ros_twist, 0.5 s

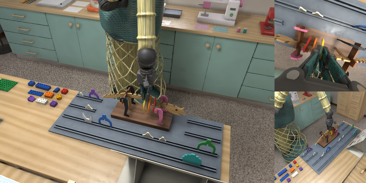R 662 -274 167, 1 1 -100, -71 -70 -1, 6. Base. Camera 1408 -691 935, -68 33 -66, 45 89 -1

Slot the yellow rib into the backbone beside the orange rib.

twist: {linear: {x: 0.000, y: -0.001, z: -0.010}, angular: {x: 0.00, y: 0.00, z: 0.00}}
gripper: {position: 0.000}
cmd_vel: {linear: {x: 0.000, y: 0.000}, angular: {z: 0.000}}
